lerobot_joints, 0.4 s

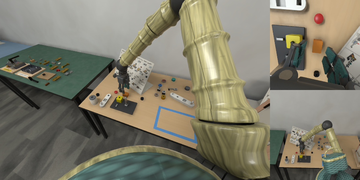R joints 128 11 24 102 -43 -38 2, 746 -105 94, 0 1 -100, 66 -75 0, 56. Torso joints 648. Base. Head -16 45. Camera 128 -23 698, 68 -19 -71, -27 -96 0
{"j1.pos": 127.8, "j2.pos": 11.2, "j3.pos": 24.0, "j4.pos": 101.7, "j5.pos": -43.4, "j6.pos": -38.2, "j7.pos": 2.0, "grip.pos": 50, "t1.pos": 647.6, "forward.pos": 0.0, "left.pos": 0.0, "turn_left.pos": 0.0, "pan.pos": -16.0, "tilt.pos": 45.0}

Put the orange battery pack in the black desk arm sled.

{"j1.pos": 124.5, "j2.pos": 12.4, "j3.pos": 24.7, "j4.pos": 100.5, "j5.pos": -47.9, "j6.pos": -37.3, "j7.pos": -5.1, "grip.pos": 54, "t1.pos": 647.3, "forward.pos": 0.3, "left.pos": 0.0, "turn_left.pos": 0.0, "pan.pos": -15.8, "tilt.pos": 45.0}
